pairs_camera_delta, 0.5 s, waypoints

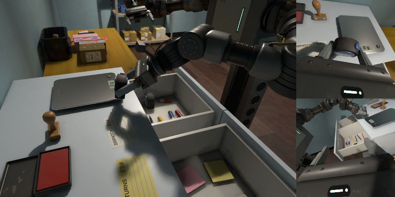R -34 -385 979, 30 75 -58, -95 25 -17, 110. L -89 -40 633, -84 45 30, -1 -57 82, 71. Camera 602, 2 -82 -58

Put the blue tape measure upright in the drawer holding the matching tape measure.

R: position x=+0 y=+0 z=+0 | L: position x=+101 y=-23 z=+102 rotation rx=-1.3 ry=+26.5 rz=+14.7 grip=-14
